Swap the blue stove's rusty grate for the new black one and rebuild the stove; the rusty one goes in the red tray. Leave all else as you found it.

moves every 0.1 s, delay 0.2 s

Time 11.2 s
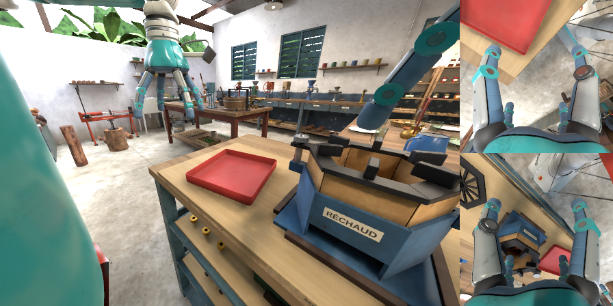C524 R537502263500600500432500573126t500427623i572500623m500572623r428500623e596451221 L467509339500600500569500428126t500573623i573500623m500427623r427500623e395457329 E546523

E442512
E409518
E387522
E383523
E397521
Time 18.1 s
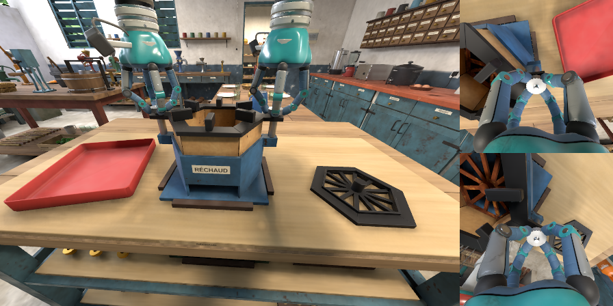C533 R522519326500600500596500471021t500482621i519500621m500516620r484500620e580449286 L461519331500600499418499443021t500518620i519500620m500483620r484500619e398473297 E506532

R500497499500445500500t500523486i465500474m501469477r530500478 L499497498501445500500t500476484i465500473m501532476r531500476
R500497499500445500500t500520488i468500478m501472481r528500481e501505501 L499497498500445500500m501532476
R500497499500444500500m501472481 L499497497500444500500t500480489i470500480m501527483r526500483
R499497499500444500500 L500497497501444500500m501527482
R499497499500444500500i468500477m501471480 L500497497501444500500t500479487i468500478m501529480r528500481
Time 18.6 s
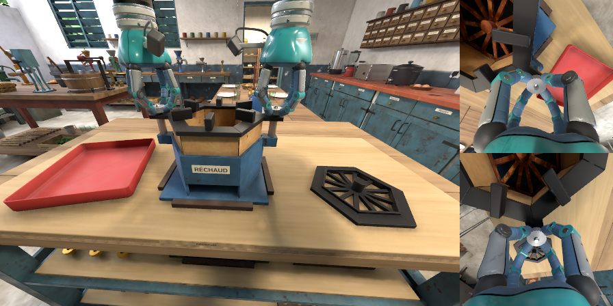C533 R522519327500600500581500559021t500481621i519500621m500516620r484500620e581452286 L461519331500600500496500400022t500518620i519500620m500483620r484500620e398474297 E506532

R499497499500444500500m501471480e499503501 L500498497500444500500m501529479r528500479
R499497499500444500500t500522487i466500475m501470478r530500478 L501498497500445500500i468500477m501529479
R499497499500444500500m501470478 L501498497501445500500t500476483i465500472m501533474r532500475
R499497498500444500500t500522486m501470478 L502498497501444500500t500473480i462500467m501536469r535500470
R499498498500445500500m501470478e499504501 L502498497500444500500t500472479i461500465m501537467r536500468
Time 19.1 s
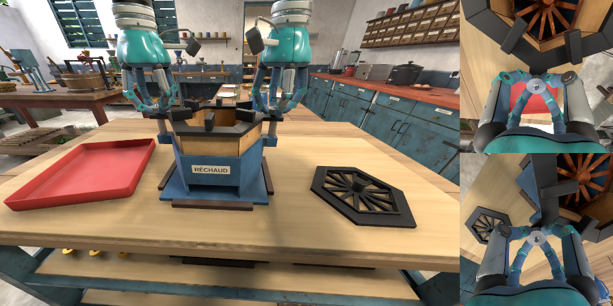C533 R522519327500600500490500599021t500481621i519500621m500516620r484500620e582455286 L461519331500600500584500446022t500518621i519500621m500483620r484500620e398475297 E506532

R499498498500445500500m501470478 L502497497500445500500m501537467
R499497498500444500500t500525483i463500470m501466473r534500473 L503497498500445500500m501537467
R499497497500444500500t500528480i460500465m501464468r537500468e499503501 L503497498501444500500
R499497497500445500500t500529478i459500462m501462465r538500465 L503497498501444500500
R499497497500444500500 L503497499500444500500
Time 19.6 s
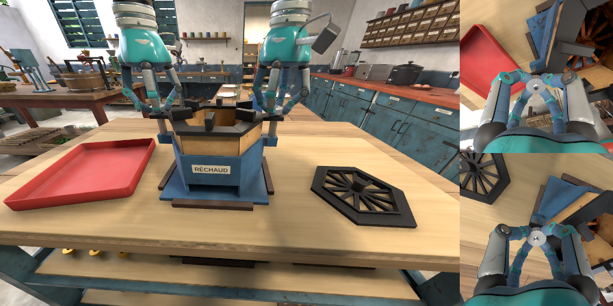C533 R522519327500600500409500541021t500481621i518500621m500516620r484500620e583458287 L461519330500600500589500546021t500518620i519500620m500483620r484500620e398476297 E506532

R499497497500444500500m501463466e500502500 L503497499500445500500
R500497497500444500500 L503497499501445500500
R500497497500444500500 L503497500501444500500
R500497497500444500500 L502497500501444500500e501495501
R500497497501445500500 L502497500501445500500
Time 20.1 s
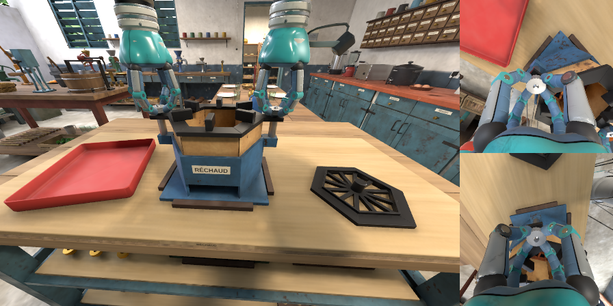C533 R522519327500600500418500442021t500482621i518500621m500516620r484500620e583460287 L462519330500600500505500600021t500518620i519500620m500483620r484500620e399477297 E506532

R500497497500445500500e502500499 L502498500501445500500
R501497498500444500500 L501497500501444499500m501537468r535500470
R501497498500444500500t500524484i464499472m501468475r533499474 L501497500501444499500t500477485i466500474m501532476r530500477
R501497498500445500500t500510495i484500492m501485492r515500492 L501498500500445500500t500490495i485500492m501514493r514500493
R501497498500447500500t500499500i500500501m500500501r500500501e500498500 L500498500500447500500t500501500i500500501m500500501r500500501
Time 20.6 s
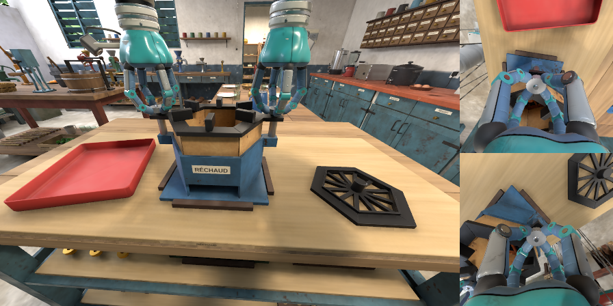C533 R522519326500600500509500400021t500482621i518500621m500516620r484500620e583462287 L462519331500600500416500554021t500518620i519500620m500483620r484500619e399477297 E506532

R501498498500465500500t500498500i501500500m500502500r498500500 L500498500501465500500t500502500i502500500m500498500r499500500
R500498499500486500500t500497500i502500500m500503500r497500500 L500498500501487500500t500502500i502500500m500497500r498500500
R500499499t500497499i503500499m500503499r497500499 Lt500503499i503500499m500497499r497500499
Rt500493501i507500500m500509501r491500501 Lt500506501i506500501m500492501r492500501
Ri509500501m500509502r491500502 L500499499500500500500t500507502i507500501m500492502r491500502
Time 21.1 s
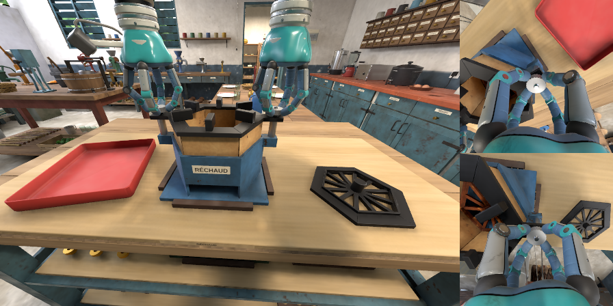C532 R522519326500600500573500432027t500478621i521500622m500518621r481500621e583462287 L461518331500600500401500485027t500521621i522500621m500481621r482500621e399478297 E506532

R500498499501503500500t500495502i506500501m500508502r492500502 L500499499500502500500m500493502r492500502
R500498499501521500500m500505501 L500499499500521500500i503500501m500495502r494500502
R500499499500542500500r497500501 L500498498499542500500t500502501
R500499499500553500500 L500498498499553500500i501500501
R500499499500555500500e499496500 L500498499500555500500
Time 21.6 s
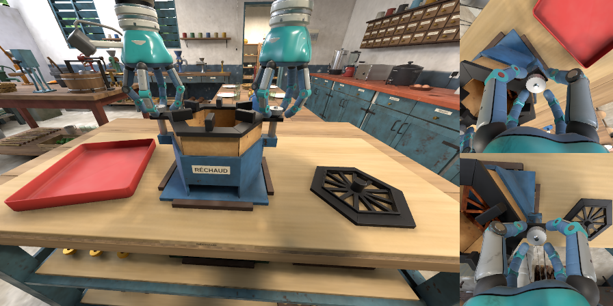C532 R522519326500600500564500423043t500471623i529500623m500528623r472500623e583462287 L461519331500600500400500498043t500528623i529500622m500472622r473500622e399478297 E506532

R500498499500555500500 L500499499500555500500
R500498499500555500500 L499499499500555500500
R500499499500554500500 L499499499500555500500
R500499499500555500500e499497500 L500498499500556500500
R500498499500555500500 L500498499500556500500
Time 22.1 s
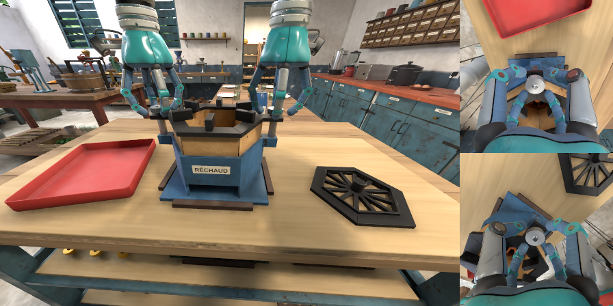C532 R522519326500600500468500405045t500471623i529500623m500529623r471500623e583461287 L461519331500600500445500584045t500530623i530500623m500471623r471500623e399476297 E506532

R500498499501555500500 L500498499500555500500
R500498499501555500500e499495500 L500498499500555500500
R500499499500555500500 L500499498499556500500
R500498499500555500500 L499499498499555500500
R500499499500555500500e500496499 L500499499500555500500
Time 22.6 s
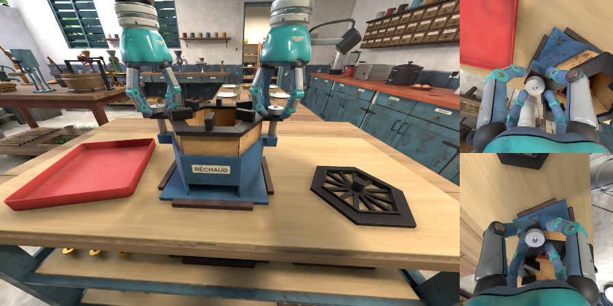C532 R522519326500600501402500478045t500471623i529500623m500529623r471500623e583459287 L461518331500600500545500590045t500530623i530500623m500471623r471500623e398474297 E506532

R500499499500555500500 L500498499500556499500
R500498499500555500500 L500498499499556500500
R499498499500555500500e499494499 L500498499500555500500
R500499499500555500500 L500499499500555500500
R500499499501555500500 L499499499500556500500
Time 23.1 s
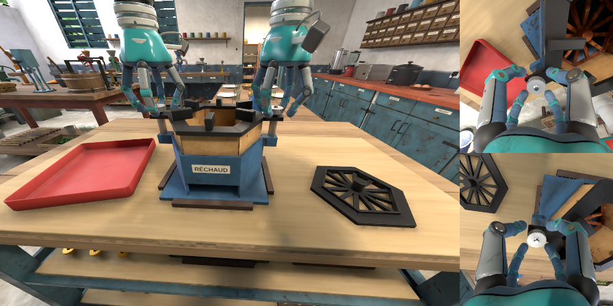C532 R522518326500600500431500573045t500471623i529500623m500529623r471500623e583457287 L461518331500600500600500507045t500530623i530500623m500471623r471500623e398473297 E506532

R500499499501555500500e500495499 L500498499499556500500
R500498499500555500500 L501498499499555500500
R500498499500555501500 L500499499500555499500
R500499499500555500500e499494499 L500499498500555499500
R500499499500555500500t500503500i498500500m500498500r504500500 L500498498500555500500t500496500i496500500m500503500r503500500
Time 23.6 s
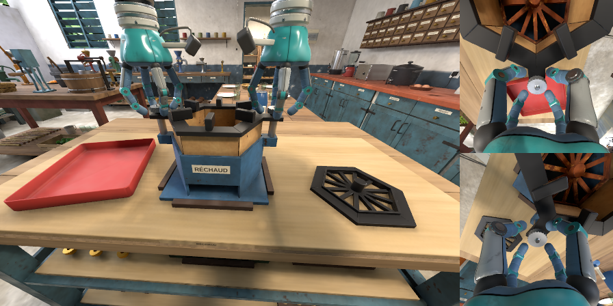C532 R522518326500600500527500596045t500471623i529500623m500529623r471500623e582454286 L461518331500600500556500417045t500530623i530500623m500471623r471500623e398472297 E506532

R499498499501555500500t500505500i496500500m500496500r505500500 L500498499500556500500t500494500i495500500m500505500r505500500
R500499499501555500500r505500500e498493499 L499499499500555500500i495500500m500505500
R500498499500555500500t500505500i496500500m500496500r506500500 L499499499500555500500t500494500i495500500m500505500r505500500
R500498499500552500500t500505500i496500500m500496500r505500500 L500499499500553500500t500494500i495500500m500505500r505500500
R500498499500534500500i496500500m500496500r506500499 L500498499500535500500t500495500i495500500m500505500r505500500
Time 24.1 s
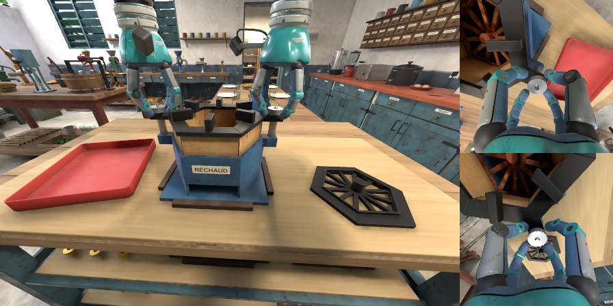C532 R522519327500600500597500526038t500475623i526500623m500526623r474500623e581451286 L461518331500600500458500409037t500525623i526500623m500474623r474500623e398472297 E506532

R500499499500513500500t500505500i496500500m500496500r506500499 L500498499500513501500t500494500i494500500m500505500r505500500
Rt500505500i496500500m500496500r505500500 Lt500499500i494500500m500505500r505500500
Rt500505500i496500500m500496500r504500500 L500499499500500500500t500500499i494500500m500505500r505500500
R501499499500497500500t500499500i501500500m500496500r499500500 L501499499500497500500t500495498i495500498m500504498r504500498
R501499499500479500500i501500500m500496500r499500500e500500500 L500499499500479500500t500487494i487500493m500513493r513500493
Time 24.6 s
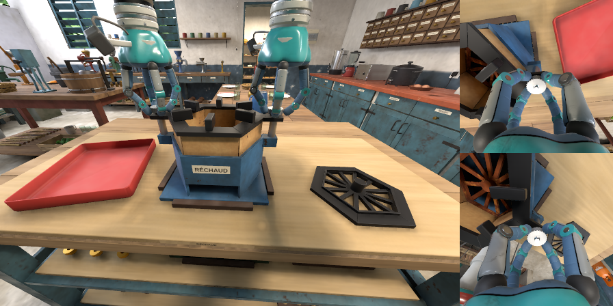C532 R522519327500600500597500475027t500481623i522500623m500521623r482500623e580450286 L461518331500600500418500442026t500519624i520500624m500480624r480500623e398471297 E506532

R501499499500458500500t500507497i491500497m500493497r509500496 L500499499500458500500t500482491i479500487m500521488r521500488
R500498499500448500500t500516493i482500492m500485492r519500491 L500498499501447500500t500481490i476500486m500523486r524500486
R500498499500445500500t500521489i475500486m500478487r525500485 L500498499501445500500r523500487
R500498499500444500500t500519490i476500487r523500487e501505501 L500498499501444500500i478500487
R500498499500445500500 L500498499500445500500
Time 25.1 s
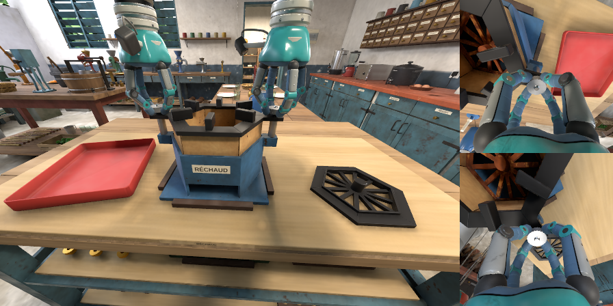C532 R522519326500600500596500526023t500481623i520500623m500518623r483500623e581451286 L461518331500600500458500409022t500518623i517500623m500482623r482500622e398471297 E506532

R499498499500445500500 L500498499500444500500
R499498499500444500500 L500498499501444500500
R499498499500444500500e501503500 L500498499501444500500
R499498498500445500500 L500498499501445500500
R499498498500445500500 L500498499501445500500
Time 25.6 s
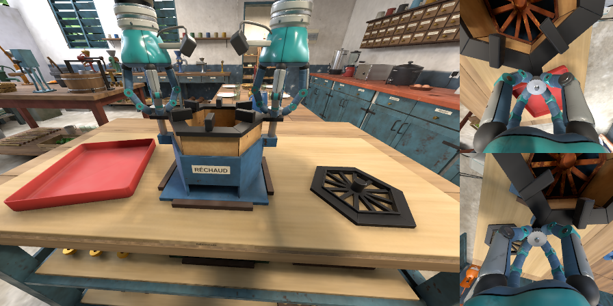C533 R522519327500600500526500597022t500483623i519500622m500518622r484500622e582455286 L461519331500600500557500418022t500517623i517500623m500482622r482500622e398472297 E506532

R499498498500445500500 L501498499501445500500
R499498498500444500500e501503500 L500498499501444500500
R499498498499444500500 L500498499500444500500
R499498497499445500500 L501498499500444500500
R499498497500445500500 L501498499501445500500
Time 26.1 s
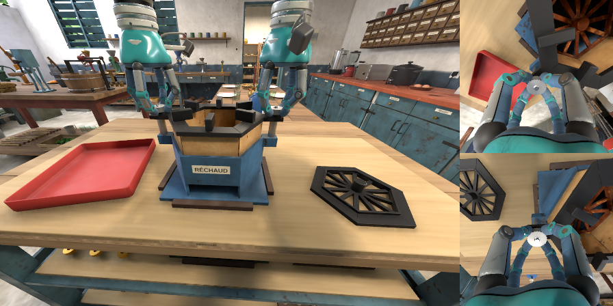C533 R522519327500600501430499572022t500483623i519500622m500518622r483500623e583457287 L461519331500600500600500507022t500517623i517500623m500482622r482500622e398473297 E506532

R499498497500444500500e500501500 L501498499501444500500
R499498497500445500500i478499488r523499487 L501498499500445500500
R500498497500445500500 L501498499500445500500
R500498497499444500500 L501498499501444501500
R500498497499444499500i478499488r523499487e500503500 L501498499501444501500
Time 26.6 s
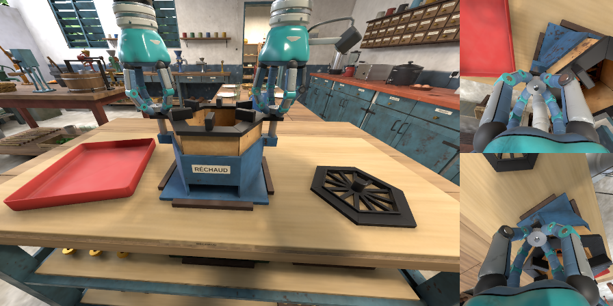C533 R522518327500600501403500477022t500482623i519500622m500518622r483500623e583459287 L461518331500600500544500590022t500517623i517500623m500482622r482500622e398474297 E506532

R500498497500445500500i478499488r523499486 L501498499500445500500
R501498497500445500500i478499488r523499487 L501498499500444500500
R501498497500445500500i478499488r523499487e501502500 L501498499501444500500
R501498497500444499500i478499488r523499487 L501498499501444500500
R501498498500445499500t500514493i482499491m500483491r519499490 L501497499500445500500t500486493i481500490m500519490r518500490
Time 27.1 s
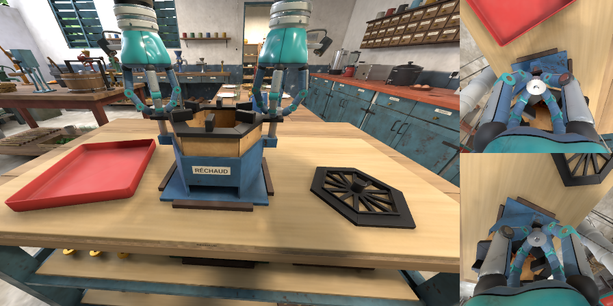C533 R522519327499600500470500405022t500482623i519500622m500518622r483500623e583462287 L461519331500600500445500583022t500517623i518500623m500482622r482500622e398475297 E506532

R501498498499445500500t500506498i493499497m500493497r508499497e500501500 L501498499500445500500t500495498i492500497m500508497r507500497
R501498498500447500500t500499500i501500500m500501500r499500500 L501498499501447500500t500501500i501500500m500499500r499500500
R501498499500465500500t500498500i502500500m500502500r498500500 L501498499500465500500t500502500i502500500m500498500r498500500
R501498499500486500500t500497500i502500500m500503500r497500500 L501498499500486500500t500502500i503500500m500497500r497500500
Rt500497500i503500500m500504500r496500500 Lt500503500i504500500m500496500r497500500
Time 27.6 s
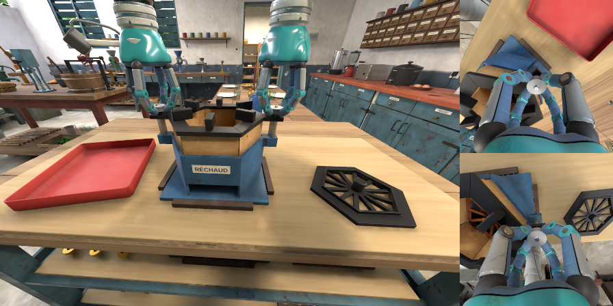C532 R522518327500600500566500425024t500481624i520500623m500519623r483500623e583462287 L461518331500600500400500496024t500519623i519500623m500482623r481500623e398476297 E506532

Rt500490499i509500500m500510500r489500500 L500499499t500510499i510500499m500491500r491500500
Rt500492499i507500500m500508500 Lt500510499i509500500
Rr492500500 Lt500507499m500493500
Rt500498500 Lt500502500
R500499499500511500500i501500500 L500498499500511500500i501500500
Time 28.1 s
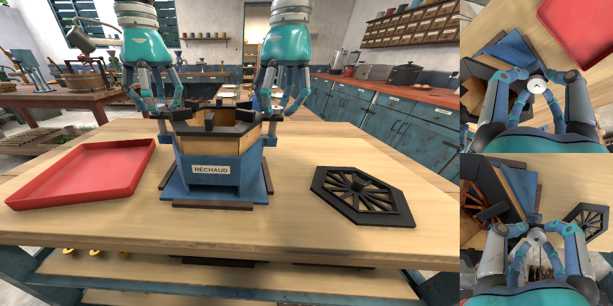C532 R522518327500600500575500434040t500472623i527500623m500527623r474500623e583462287 L461518331500600500401500484040t500528623i527500623m500474623r474500623e399476297 E506532

R500499499500532500500 L500498499500532500500
R500499499500549500500e499496500 L499498499500549500500
R500498499500554500500 L499499499500554500500
R500498499500555500500 L500499499500555500500
R500499499500555500500 L500498499500556500500
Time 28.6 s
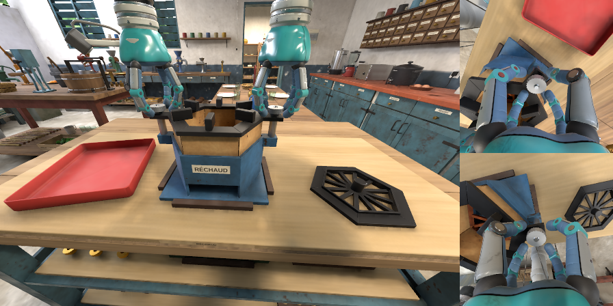C532 R522518326500600500541500409045t500470623i529500623m500529623r470500623e583462287 L461518331500600500403500526046t500530623i530500623m500471623r471500623e398475297 E506532

R500499499500555500500e499496500 L500498499500556500500
R500498499500555500500 L500498499499555500500
R500498499501555500500 L500499499499555500500
R500499499500556500500 L500499499500556500500
R500499499500556500500e498494500 L500498499500556500500
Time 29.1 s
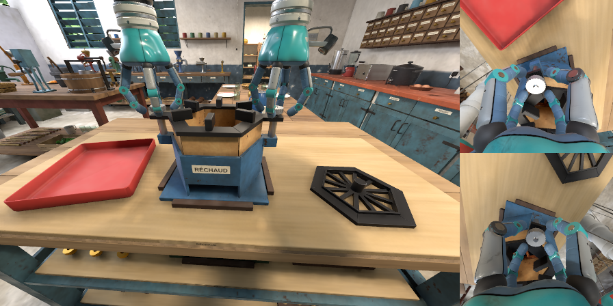C532 R522518327500600500443500418045t500470623i529500623m500529623r470500623e583460287 L461518331500600500473500596046t500530623i530500623m500471623r471500623e398474297 E506532

R500498499500555500500 L500498498500555500500
R500498499500555500500 L500499498500555500500
R500499498500555500500 L500499499500556500500
R500499499500555500500e499497500 L500498499499556500500
R500498499500555500500 L500498499499556500500
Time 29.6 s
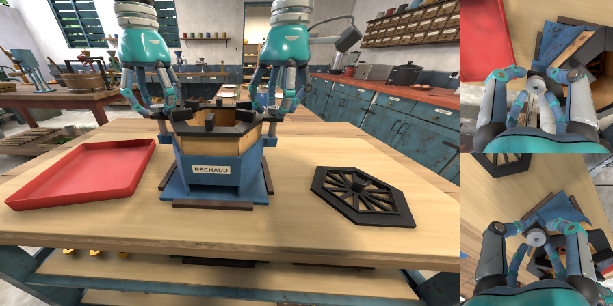C532 R522518327500600500400500508045t500470623i529500623m500529623r470500623e583458287 L461518331500600500570500572046t500530623i530500623m500471623r471500623e398473297 E506532

R500498499500555500500e500495499 L500498499500555499500
R500499499501555500500 L500499499500555499500
R500499499501555500500 L500499499500556500500
R500498499500555500500e499494499 L500498499500556500500
R500498499500556500500 L500498499500556500500
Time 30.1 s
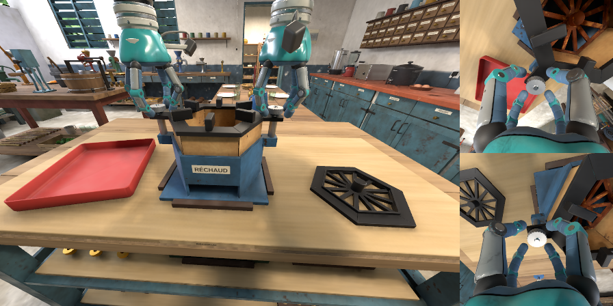C532 R522518327500600500456500590045t500470623i529500623m500529623r470500623e582456287 L461518331500600500597500476046t500530623i530500623m500471623r471500623e398472297 E506532

R500498499500556500500 L499499499499556500500
R500499499500555500500e499494499 L499499499499555500500
R500499499500555500500 L500499499500555500500
R500498499501555500500t500505500i495500500m500496500r505500500 L500499499500556500500t500495500i495500500m500504500r504500500
R500499499501555500500e498493499 L500499499500556500500
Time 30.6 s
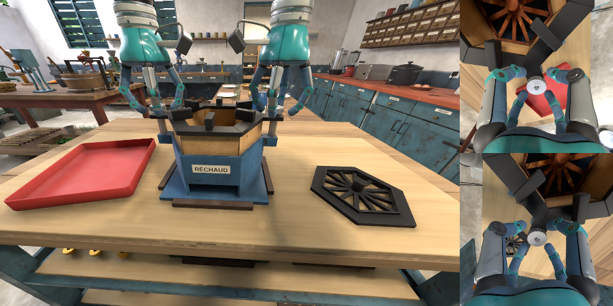C532 R522518327500600500555500584045t500470623i529500623m500529623r470500623e582453286 L461518331500600500528500404046t500530623i530500623m500471623r471500623e398471297 E506532

R500499499500555500500t500505500r505500500 L500498499500555500500
R500498499500555500500t500505500i495500500m500496501r505500500 L500498499500555500500t500495500i495500500m500504500r504500500
R500498499500544500500t500505500i495500500m500496501r505500500 L500498499499545500500t500495500i495500500m500504500r504500500
R500499498500523500500t500505500m500496500r505500500 L500498499499523500500m500504500
R500499499t500505500i495500500m500495500r505500500 L500498499500507500500t500495500i495500500m500504500r504500500
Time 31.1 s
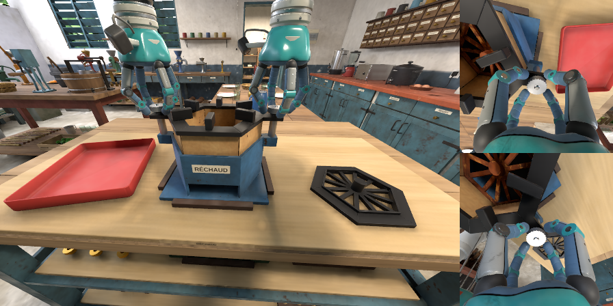C532 R522518327500600500600500496036t500476623i524500623m500525623r475500623e581450286 L461518331500600500431500427037t500525623i525500623m500474623r475500623e398471297 E506532

Rt500500499i495500500m500494500r505500500 Lt500495500i495500500m500504500r504500500
Rt500499500i495500500r505500500 Lt500501500i495500500m500504500r504500500
R500499499501490500500i500500499m500494500r505500500 L501499499500489500500t500501500i500500499m500504500r499500500
R500499499500468500500t500502499i496500498m500496498r504500498e501501500 L501499499500467500500t500495498i495500498m500504499r504500499
R500499499500451500500t500509497i487500494m500488494r513500494 L500499499501451500500t500488495i486500493m500512494r513500494
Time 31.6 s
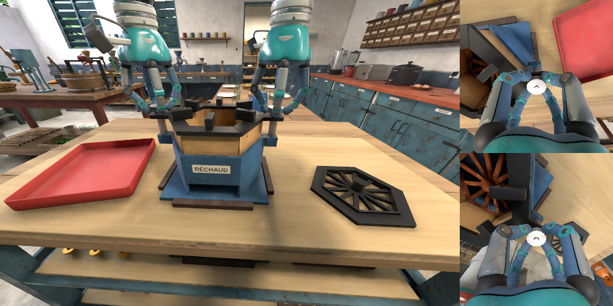C532 R522518327500600500597500475026t500479623i520500624m500519624r481500624e580450286 L461518331500600500418500443028t500520624i520500624m500479623r479500623e398471297 E506532

R500498499500446500500t500513494i480500491m500482490r519500490 L499499499501446500500t500484493i481500491m500517491r520500491
R500498499500445500500 L500498499500444500500t500487494i484500492m500516492r517500492
R499498499500445500500r517500491e501506501 L500498499500444500500m500515492
R499497498500445500500 L500498499501445500500
R499497498500445500500 L500498498501445500500
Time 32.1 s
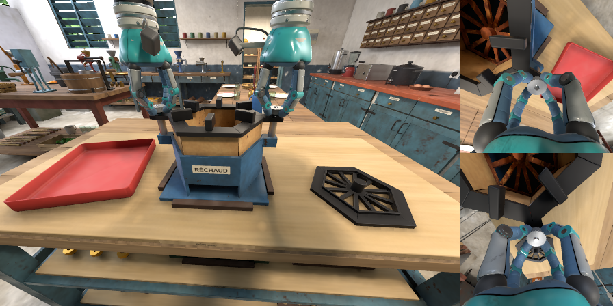C533 R522519327500600500584500555022t500481623i519500623m500517623r483500623e582453286 L461518331500600500487500401023t500518623i517500622m500482622r481500622e398471297 E506532

R500498498499444500500t500511495i480500490m500482490r518500490e501503500 L500498498500444500500
R500498497500444500500t500513494i478500488m500480489r520500488 L500498498500444500500
R500497497500444500500t500515493i476500487m500478487r522500487 L500498498501444500500
R500497497500445500500t500515492i475500485m500477486r523500486 L501498498501444501500i483499491m500516492r517499492
R500498497500445499500 L501498498500444500500i483499491r517499492
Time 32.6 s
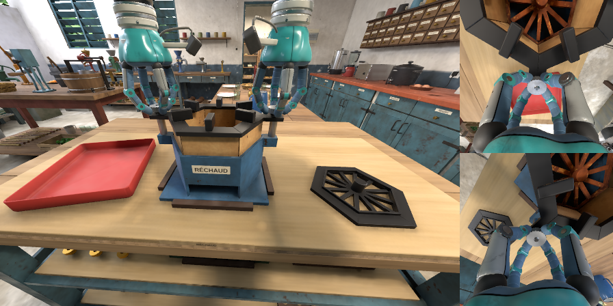C533 R522519327500600501496499600022t500481622i519500623m500517623r483500623e583455286 L461518331500600500579500439023t500518623i517500622m500482622r481500622e398472297 E506532

R500498497500445499500r523501486e498502501 L501498498500445500500i483499491r517499492
R501497497499444499500 L501498498501444500500t500486493i481499489m500518490r519499490e501506500
R501497497500444500500 L501498498501444500500t500484492i479499488m500520489r521499489
R501497497500445500500 L501498498501445500500t500484491i478499487m500521488r522499488
R501497497500445500500 L502498498500445500500i478499487r522499488
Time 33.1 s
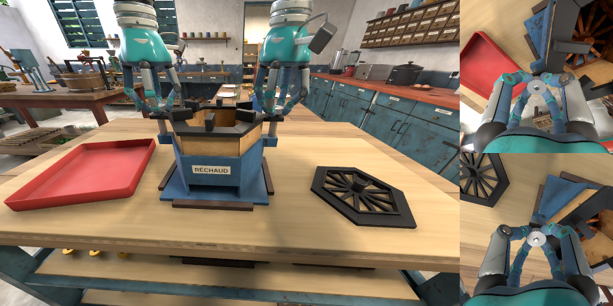C533 R522519327500600500412500547022t500482622i518500623m500517623r483500623e583458287 L461518331500600500593500538022t500518623i517500622m500482622r481500622e398473297 E506532

R502497498500445499500e500500500 L502498498500445500500i478499487r522499488
R502497498500445499500 L502498498500444500500i478499487r522499488
R502497498500445500500i476501486r524501486 L502498498501444500500i477499487r522499488
R502497498500445500500i476501486r524501486 L502498498501444500500i477499487r521498488
R502497498500445499500i476501486r524501486 L502498499500444500500i477498487r521498488
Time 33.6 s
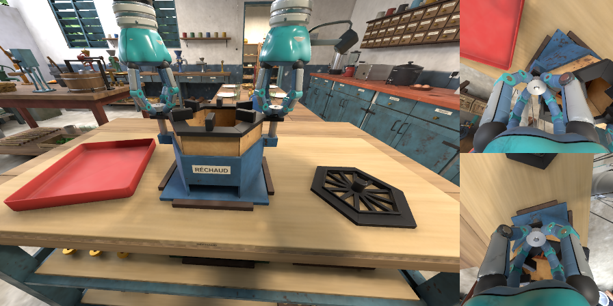C533 R522518327500600500414500448022t500481622i518500623m500517623r483500623e583459287 L461518331500600500515500599022t500518623i517500622m500482622r481500622e398475297 E506532

R502497499500445499500i476501486r524501486e500501500 L502498499500444500500i477498487r521498488
R502498499500444500500i475502486r523502486 L502498499500444500500i477498487r521498488
R502498499500445500500i475502486r523502486 L502498499501445500500i477498486m501521488r521498488
R501497499500445500500t500509496i486501493m500487493r514501493e500500500 L502498499501445500500t500491496i487499494m500512495r512499495
R501497500500445500500t500501500i498500500m500499500r502500500 L502498499500445500500t500499500i499500500m500501500r501500500
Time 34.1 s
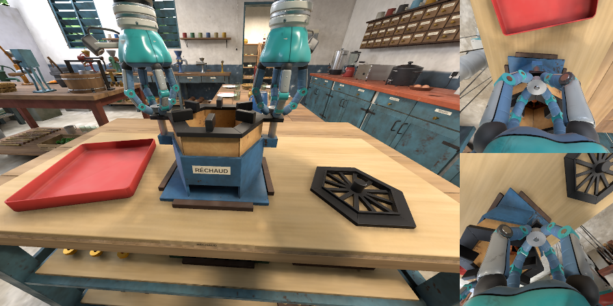C532 R522519327500600500501500400022t500481622i518500623m500516623r483500623e583462287 L461519331500600500422500562022t500518623i517500622m500482622r482500622e398476297 E506532

R501497500500455500500t500499500i501500500m500501500r499500500 L501498500500454500500t500501500i501500500m500499500r499500500
R501498500500477500500t500497500i502500500m500502500r498500500 L501498500500476500500t500502500i503500500m500497500r498500500
Rt500497499i503500499m500503499r497500499 Lt500503499i503500499m500496499r497500499
R500499499t500493499i508500499m500509499r491500499 Lt500507499i508500500m500492500r493500500
Rt500493500i509500500m500512500r488500499 L500499499t500510499i510500500m500491500r492500500
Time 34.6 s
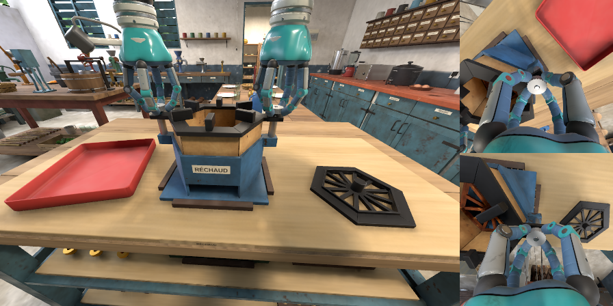C532 R522518327500600500574500432026t500479623i520500623m500519623r480500624e583463287 L461518331500600500401500484026t500520623i519500623m500481622r480500623e399477297 E506532

Rm500509501r491500500 Lt500507500m500493501
Rt500497501r495500500
Rr499500500 Lm500498501
R500498499500516500500 L500498499500516500500i501500501
R500498499501538500500e500497500 L500498499500539500500
